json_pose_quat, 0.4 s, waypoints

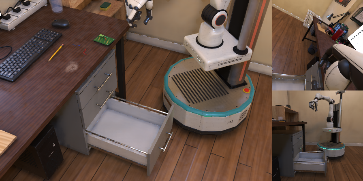R 569 111 912, 6 5 -100, 94 34 7, 30, tips 22 30 160, 23 100 157, 9 62 106, -14 57 94, -30 56 85. Camera 1042 1329 1722, -25 -68 -69, -94 35 -1
{"arm": {"position": [0.569, 0.111, 0.912], "rotation": [0.010, 0.573, 0.819, 0.035], "gripper": 0.030, "thumb": [0.022, 0.030, 0.160], "index": [0.023, 0.100, 0.157], "middle": [0.009, 0.062, 0.106], "ring": [-0.014, 0.057, 0.094], "little": [-0.030, 0.056, 0.085]}}

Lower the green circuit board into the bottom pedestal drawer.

{"arm": {"position": [0.620, 0.032, 0.885], "rotation": [0.017, 0.522, 0.852, 0.046], "gripper": 0.024, "thumb": [0.024, 0.035, 0.157], "index": [0.025, 0.094, 0.155], "middle": [0.009, 0.062, 0.102], "ring": [-0.014, 0.057, 0.090], "little": [-0.030, 0.056, 0.082]}}
